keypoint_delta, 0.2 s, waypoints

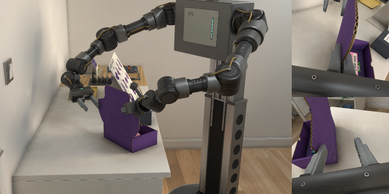R -245 592 1656, 59 42 -69, -76 0 -65, 56. L -83 554 1522, -59 42 69, 76 -1 65, 3. Base. Camera 745, 0 31 95, 100 -1 0

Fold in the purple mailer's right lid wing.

R521501511502498500494498496 L500500501496501496503501501 B500500499
